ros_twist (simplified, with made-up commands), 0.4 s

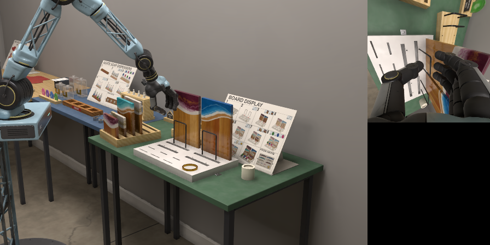R 736 132 218, 38 25 -89, 75 48 45, 24, tips 0 -25 175, 30 23 178, 0 22 178, -30 23 178. Base. Camera 595 -2060 812, 10 95 -29, 99 -10 0

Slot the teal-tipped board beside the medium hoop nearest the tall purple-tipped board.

twist: {linear: {x: -0.161, y: 0.157, z: 0.053}, angular: {x: -0.04, y: 0.19, z: -0.06}}
gripper: {position: 0.024}
thumb: {thumb_x: 0.000, thumb_y: 0.000, thumb_z: 0.000}
index: {index_x: 0.000, index_y: 0.000, index_z: 0.000}
middle: {middle_x: 0.000, middle_y: 0.000, middle_z: 0.000}
ring: {ring_x: 0.000, ring_y: 0.000, ring_z: 0.000}
cmd_vel: {linear: {x: 0.000, y: 0.000}, angular: {z: 0.000}}
